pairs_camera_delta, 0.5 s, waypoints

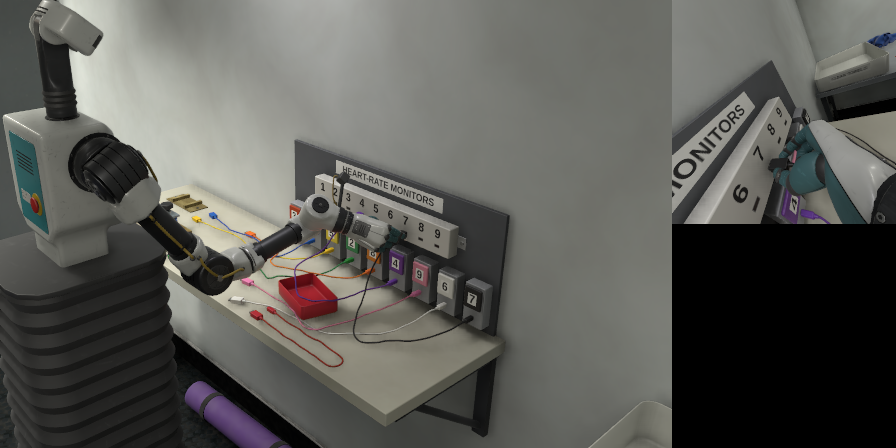R 157 25 1840, 68 18 71, 64 33 -69, 3, tips 14 35 124, 15 63 126, 7 44 65, -10 41 58, -22 40 53. Base. Camera 1829, 1 -91 -41

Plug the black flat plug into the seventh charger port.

position x=+4 y=-5 z=+6 rotation rx=+0.5 ry=+2.4 rz=+1.3 grip=-3 thumb thumb_x=+5 thumb_y=+31 thumb_z=-15 index index_x=+7 index_y=-33 index_z=-16 middle middle_x=+0 middle_y=+1 middle_z=-2 ring ring_x=+0 ring_y=+3 ring_z=-2 little little_x=+0 little_y=+1 little_z=-2 | base forward=+0 left=+0 turn_left=+0.0
